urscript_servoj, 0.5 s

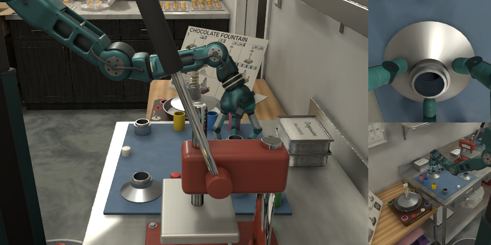R joints -19 46 57 -20 -68 -149, 653 160 924, 0 0 -100, -98 19 0, 63, tips 0 -40 152, 35 20 153, -34 20 153. Torso joints 710. Base. Camera 916 -831 1458, -35 83 -43, 92 39 0
servoj([-0.3325, 0.8022, 0.9897, -0.3526, -1.1876, -2.5937])
rq_move(146)
set_thumb([0.000, -0.040, 0.152])
set_index([0.035, 0.020, 0.153])
set_middle([-0.034, 0.020, 0.153])
set_torso([0.710])
set_base([0.000, 0.000, 0.0000])

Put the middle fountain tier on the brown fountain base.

servoj([-0.3330, 0.8015, 0.9918, -0.3530, -1.1883, -2.5933])
rq_move(167)
set_thumb([0.000, -0.033, 0.152])
set_index([0.029, 0.016, 0.153])
set_middle([-0.028, 0.016, 0.153])
